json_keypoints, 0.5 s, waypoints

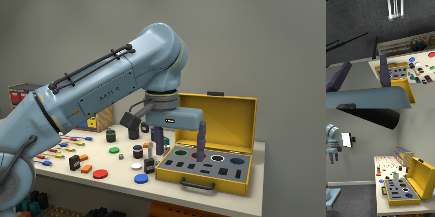R 372 -270 319, 0 0 -100, 0 100 0, 72. Base. Camera -85 -462 544, 89 37 -27, 38 -93 -2
{"arm": {"points": [371.7, -270.2, 438.9, 371.7, -316.2, 318.9, 371.7, -224.2, 318.9]}, "base": [0.0, 0.0, 0.000]}

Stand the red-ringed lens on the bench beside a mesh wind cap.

{"base": [21.2, -0.2, 0.000]}
